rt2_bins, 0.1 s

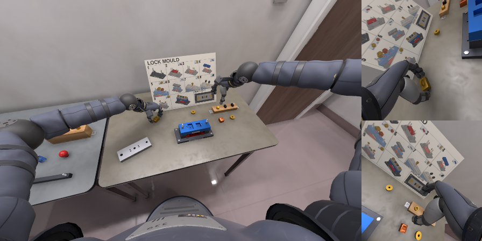R 620 -240 143, 0 0 -100, 98 21 0, 67, tips 15 6 124, 24 88 125, 7 88 125, -10 40 66, -21 39 60. L 599 108 24, 0 0 -100, -76 65 -1, 48, tips 15 -15 124, 24 -78 126, 6 -79 125, -10 -40 66, -22 -39 59. Camera 126 -5 565, 63 -5 -77, -7 -100 0

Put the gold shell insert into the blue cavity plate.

0 128 128 128 128 128 128 78 128 128 128 128 128 128 128 128 128 128 128 128 128 128 128 128 128 128 128 128 128 157 128 128 128 128 128 128 128 128 128 128 128 128 128 128 128
